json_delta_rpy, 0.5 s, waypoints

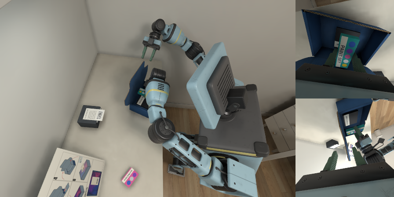R 597 -289 267, 6 76 -64, -99 12 6, 47. L 530 -128 113, 21 -3 -98, 12 99 0, 44. Base. Camera 448 401 863, 7 -55 -83, -95 -29 11

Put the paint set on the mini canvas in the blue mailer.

{"right": {"position": {"x": -0.3, "y": -0.4, "z": 0.5}, "rotation": {"roll": 0.0, "pitch": -0.1, "yaw": 0.0}}, "left": {"position": {"x": -2.6, "y": -22.0, "z": -49.2}, "rotation": {"roll": 0.0, "pitch": -0.1, "yaw": 0.0}, "grip": 0.33}, "base": {"forward": 0.1, "left": -0.1, "turn_left": 0.0}}
